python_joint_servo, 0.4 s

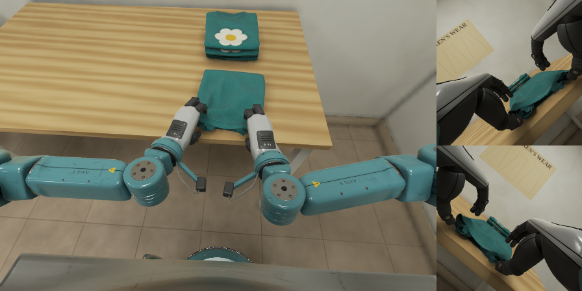R joints 66 31 -103 130 -29 -96 98, 468 -60 848, 63 10 -77, 77 3 64, 46, tips 15 17 125, 21 77 125, 4 77 125. L joints 57 40 -90 130 -31 -77 90, 481 66 849, 61 -19 -77, -75 15 -64, 45, tips 15 -17 124, 21 -77 125, 4 -77 125. Torso joints 230. Base. Camera 168 3 1267, 51 2 -86, 5 -100 0
right.servo_j([1.149, 0.545, -1.796, 2.262, -0.514, -1.681, 1.705])
right.gripper.move(0.046)
right.move_thumb(0.015, 0.017, 0.125)
right.move_index(0.021, 0.077, 0.125)
right.move_middle(0.004, 0.077, 0.125)
left.servo_j([0.988, 0.693, -1.578, 2.269, -0.549, -1.337, 1.569])
left.gripper.move(0.045)
left.move_thumb(0.015, -0.017, 0.124)
left.move_index(0.021, -0.077, 0.125)
left.move_middle(0.004, -0.077, 0.125)
torso.move(0.230)
base.move(0.000, 0.000, 0.000)

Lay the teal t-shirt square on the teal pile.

right.servo_j([1.169, 0.536, -1.803, 2.195, -0.488, -1.632, 1.741])
right.move_thumb(0.015, 0.016, 0.125)
left.servo_j([0.992, 0.685, -1.566, 2.202, -0.543, -1.282, 1.593])
